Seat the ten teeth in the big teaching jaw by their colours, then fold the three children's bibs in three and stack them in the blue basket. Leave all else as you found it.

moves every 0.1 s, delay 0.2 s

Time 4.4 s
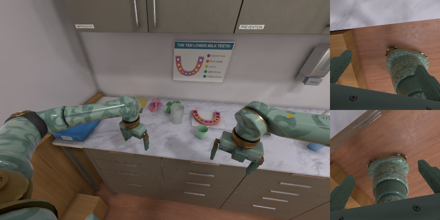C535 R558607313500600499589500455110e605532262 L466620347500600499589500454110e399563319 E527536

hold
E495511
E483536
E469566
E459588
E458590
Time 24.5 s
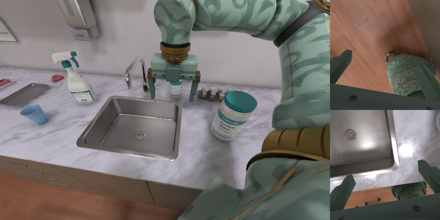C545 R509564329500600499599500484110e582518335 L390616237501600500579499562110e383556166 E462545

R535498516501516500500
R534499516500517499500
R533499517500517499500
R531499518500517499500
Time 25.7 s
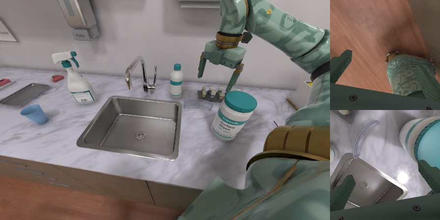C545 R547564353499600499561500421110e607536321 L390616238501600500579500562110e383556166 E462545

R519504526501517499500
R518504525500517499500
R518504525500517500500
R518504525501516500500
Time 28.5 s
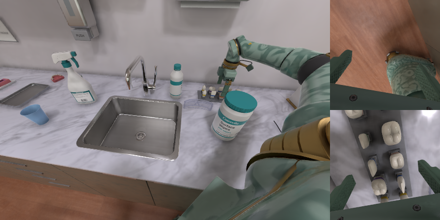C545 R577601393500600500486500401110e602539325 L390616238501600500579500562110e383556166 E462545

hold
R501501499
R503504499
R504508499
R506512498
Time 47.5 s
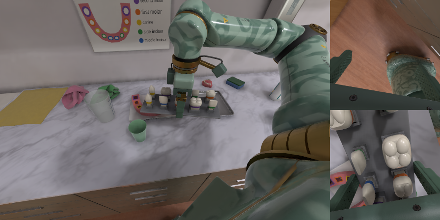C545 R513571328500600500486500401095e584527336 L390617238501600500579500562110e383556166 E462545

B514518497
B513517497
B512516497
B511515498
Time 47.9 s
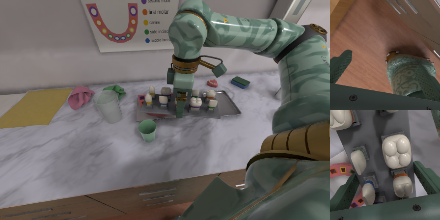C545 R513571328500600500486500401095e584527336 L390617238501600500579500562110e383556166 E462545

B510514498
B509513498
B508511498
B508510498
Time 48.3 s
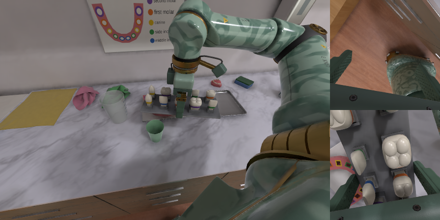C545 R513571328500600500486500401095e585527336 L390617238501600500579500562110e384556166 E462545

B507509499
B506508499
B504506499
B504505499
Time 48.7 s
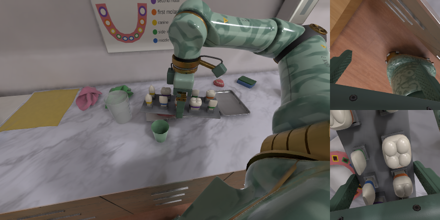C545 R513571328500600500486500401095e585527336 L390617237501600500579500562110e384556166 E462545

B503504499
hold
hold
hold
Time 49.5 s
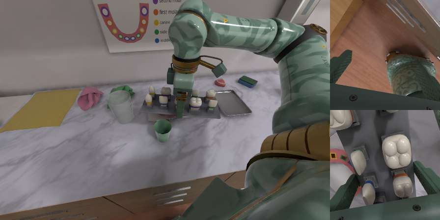C545 R513571328500600500486500401095e584527336 L390617238501600500579500562110e383556166 E462545

hold
R500499499e500497499 L500496499e501497500
Re501494498 L500490499e502493499
Re501491498 L501485499e502488499
R501498500e501489497 L501484499e502486499
Re502487497 L500483500e503484499
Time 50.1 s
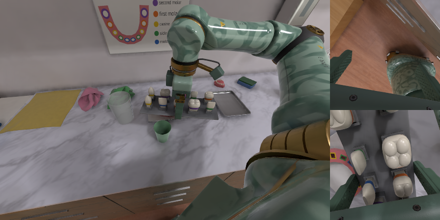C545 R512574329500600500486500401095e583528337 L389616239501600500579500562110e382556167 E462545

Re501487497 L500483500e503484500
R501497499e501488497 L500484499e503486500
Re501490498 L501488499e502489500
R500496499 L500493500e501492500
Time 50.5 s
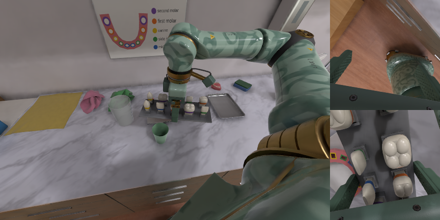C545 R510582332500600500486500401095e582531339 L387617242501600500579500562110e381557170 E462545

hold
hold
R501498499
R506500500500498500500
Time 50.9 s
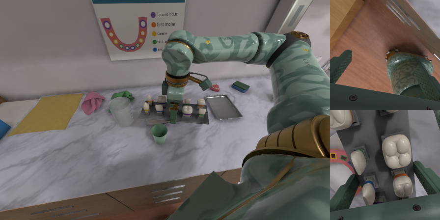C545 R509584333500600500486500401095e581531339 L386617243501600500579500562110e381557171 E462545

R511504501500497500500
R517508502500496500500
R522511503500494500500
R524513503500493500500
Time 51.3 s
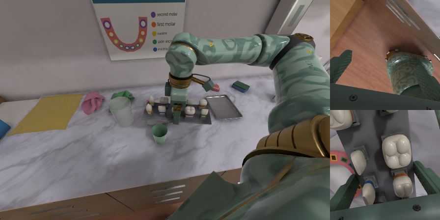C545 R512586333500600500489500401095e584532338 L386617243501600500579500562110e381557170 E462545

R524513504500494500500
R524513504501494500500
R524513503501494500500
R523513503500494499500
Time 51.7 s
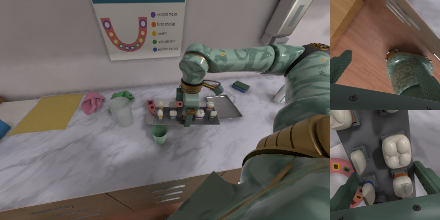C545 R523594335500600500501500400095e596537331 L386617242501600500579500562110e381557170 E462545

R523514503500494499500
R521515503500494500500
R519517503500495500500
R517519502500496500500
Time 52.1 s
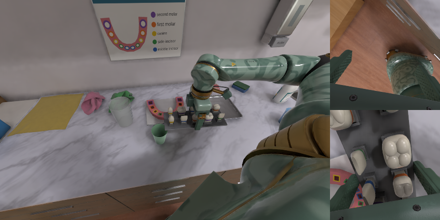C545 R532600337500600500509500400095e602540326 L386617242501600500579500562110e381557170 E462545

R514522502500497500500
R509523501500498500500
R505524500
R502525500500499500500
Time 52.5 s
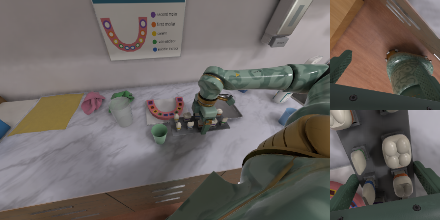C545 R539611338500600500515500401095e608542320 L386617242501600500579500562110e381557170 E462545

R501524500
R500520500
R500514499
R500506499
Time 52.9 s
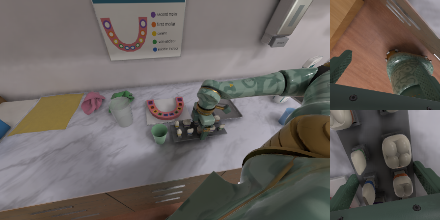C545 R539621338500600500516500401095e606543321 L386617242501600500579500562110e381557170 E462545

hold
hold
R500499499
R500502499
R500503499
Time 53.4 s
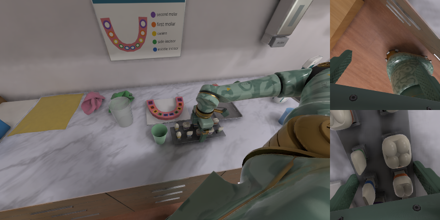C545 R539625338500600500516500401095e605544323 L386617243501600500579500562110e381557170 E462545

R500503499
R500503500
R501504500
hold
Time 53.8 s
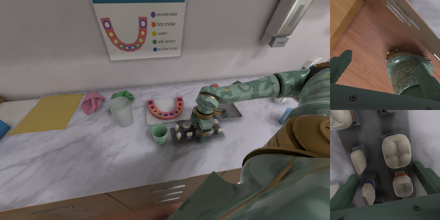C545 R539627338499600499516500401095e605544323 L386617243501600500579500562110e381557170 E462545

hold
hold
R500500500501500499513
R500499500
hold
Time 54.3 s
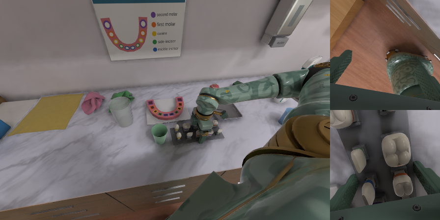C545 R539628338499600499516500401095e605544323 L386617243501600500579500562110e381557171 E462545

R501498499
R501494499
R500489500
R500483500
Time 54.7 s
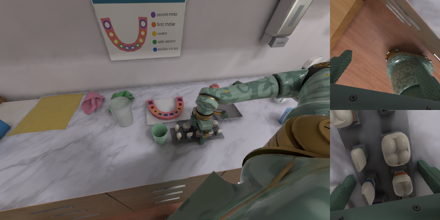C545 R539627338500600500516500401108e605544323 L386617243501600500579500562110e381557171 E462545

R500478500
R500477502
R499478505
R499479508
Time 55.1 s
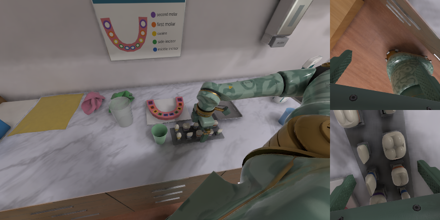C545 R539619338500600500516501401108e607543321 L386617243501600500579500562110e381557171 E462545

R499481510
R499484510
R498488508
R499494504
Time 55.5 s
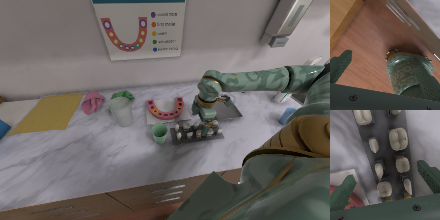C545 R539611342500600500516500401108e607542321 L386617243501600500579500562110e381557171 E462545

R500498501
hold
hold
hold
hold
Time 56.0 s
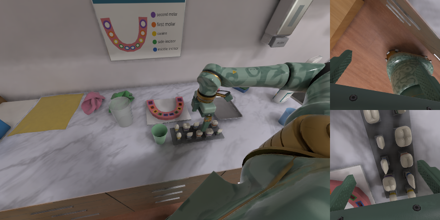C545 R538609344500600500516500401108e607542321 L386617243501600500579500562110e381557171 E462545

R501500500
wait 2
R500500500
hold
R500500500500500500460
R500501500500500500460
R499502500500501500460
R499504500500501500460
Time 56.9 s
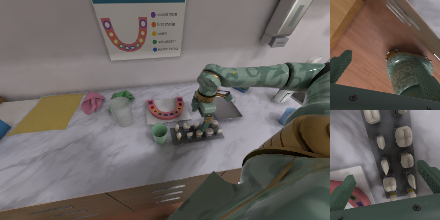C545 R538609344500600500516500401090e607542322 L386617243501600500579500562110e381557171 E462545

R500506500500500500460
R500509500
R500511500
R500513500
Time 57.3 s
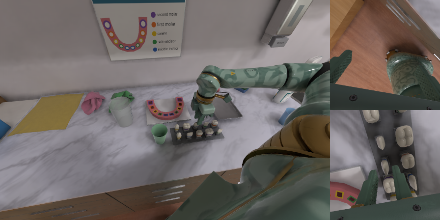C545 R538611344500600500515500401026e606542322 L386617243501600500579500562110e381557171 E462545

R501514500
R500514500
R500513500
R500509500
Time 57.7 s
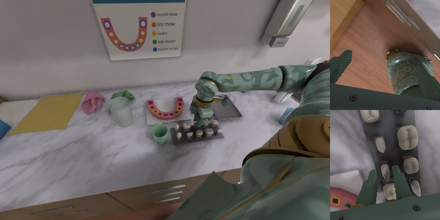C545 R538617344500600500515500401026e605543323 L386617243501600500579500562110e381557171 E462545

R501505499
R500502499
hold
hold
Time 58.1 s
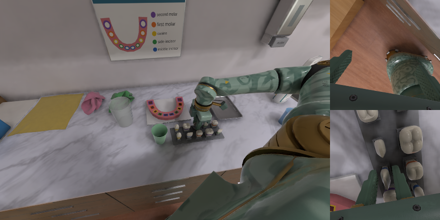C545 R538621344500600500515500401026e604543324 L386617243501600500579500562110e381557171 E462545

hold
R501499500500500500474
hold
R500500500
hold
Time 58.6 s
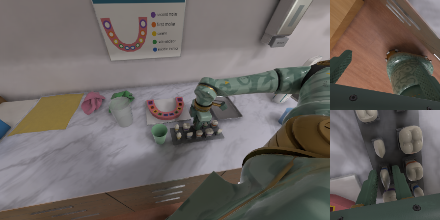C545 R538621344500600500515500401013e604543324 L386617243501600500579500562110e381557171 E462545

hold
hold
R500491500
R500481500
R500470499
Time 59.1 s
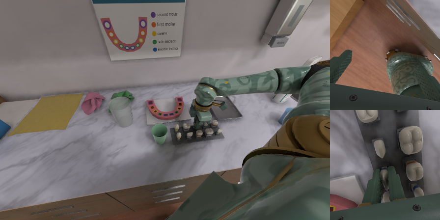C545 R538621344500600500515500401012e604543324 L386617243501600500579500562110e381557171 E462545

R499465500
R491467505500499500500
R482474511500497500500
R474485517500496500500
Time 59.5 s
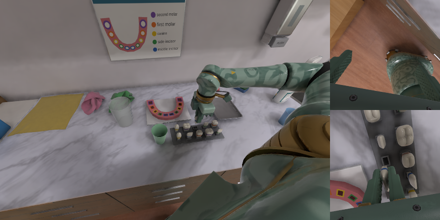C545 R537606345499600501516501401012e605542323 L386617243501600500579500562110e381557171 E462545

R470495520500495500500
R468499521500495500500
R468500521500495500500
R467499521500495500500e465496521
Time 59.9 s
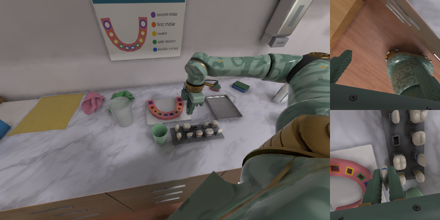C545 R525603353500600500523500403012e594541332 L386617243501600500579500562110e381557171 E462545

R468499520501495500500e469495517
R474499517501495501500
R481500512
R490500506500498500500
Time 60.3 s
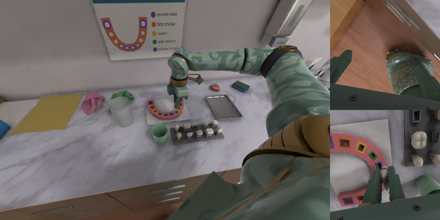C545 R511603361500600500530500405012e580539340 L387617243501600500579500562110e381557171 E462545

hold
R500499500
hold
R501500500
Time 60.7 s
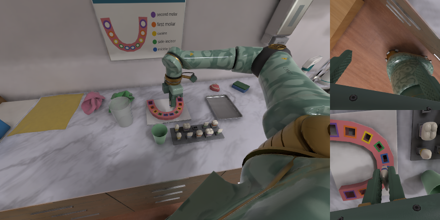C545 R509603363500600500532500405012e577539341 L386617243501600500579500562110e381557171 E462545

R500504500
R501509500500501500500
R501515500
R501518500501502500500
R500516500
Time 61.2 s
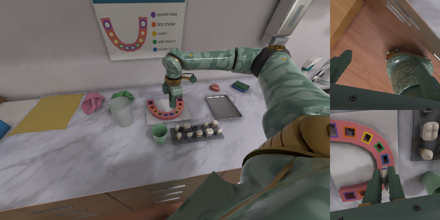C545 R509605363500600500531500405012e577541341 L386617243501600500579500562110e381557171 E462545

R500512500
R501506500
hold
hold
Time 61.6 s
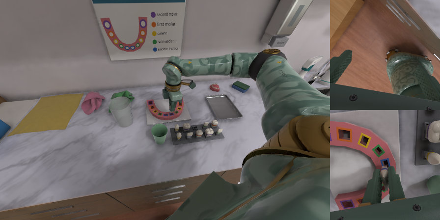C545 R509612363500600500529500404012e577543342 L386617243501600500579500562110e381557171 E462545

hold
hold
R499501499
R498503499
R499505499
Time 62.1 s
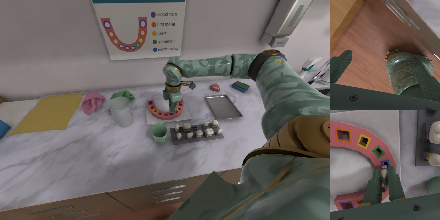C545 R509612363500600500529500404012e577543342 L386617243501600500579500562110e381557171 E462545

R500505499
R500504500
R500503500
R500502499
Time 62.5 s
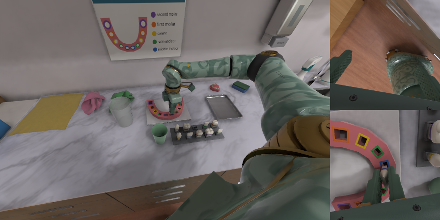C545 R508614363500600500529500404012e576544342 L386617243501600500579500562110e381557171 E462545

hold
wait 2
R500501500
R500503500
R500504500
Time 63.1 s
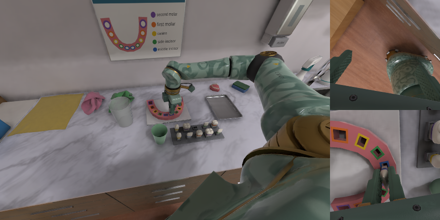C545 R508615363501600501529500404012e576544342 L386617243501600500579500562110e381557171 E462545

R499504499500499501500
R499503499
hold
hold
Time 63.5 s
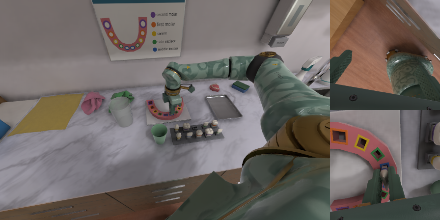C545 R509616363500600501530500405012e576545342 L386617243501600500579500562110e381557171 E462545

hold
R499502500
R500503500
R501504500
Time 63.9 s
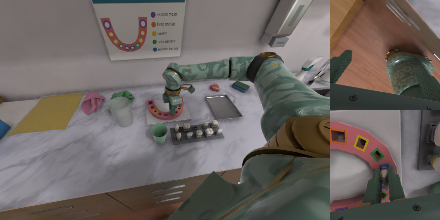C545 R509617363500600501530500405012e576545342 L386617243501600500579500562110e381557171 E462545

R501504500
R500503500
hold
hold
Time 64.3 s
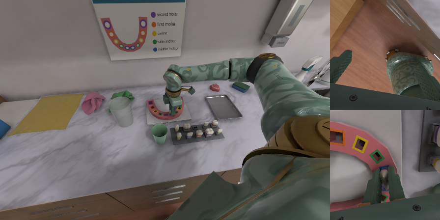C545 R509619363500600500530500405012e576546342 L386617243501600500579500562110e381557171 E462545

R500501500
R500503500
hold
hold
R501502500
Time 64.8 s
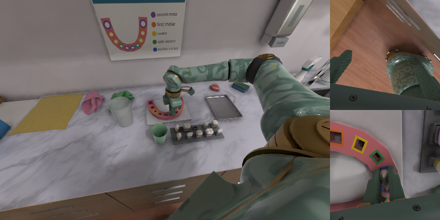C545 R509620363500600500530500405012e576546342 L386617243501600500579500562110e381557171 E462545

R501504500
R501506500
R501507500
hold
hold
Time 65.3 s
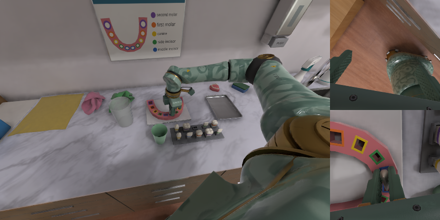C545 R509620364500600501530501405012e576546342 L386617243501600500579500562110e381557171 E462545

R501509500
R501511500
R501513500
R501514500
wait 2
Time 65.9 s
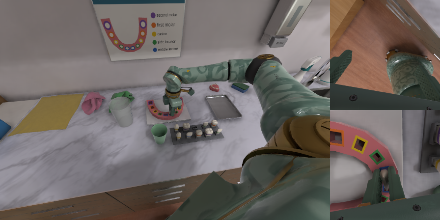C544 R509620364499600501530502405012e576546342 L386617243501600500579499562110e381558171 E462545

R501510499
R501506499
R501503499
R501501499 L500499500
R501500499
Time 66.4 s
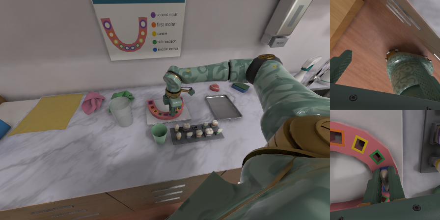C545 R509619363499600501530501405012e576546342 L386617243501600500579500562110e381557171 E462545

hold
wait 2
R500500500500500500509
hold
R500499500
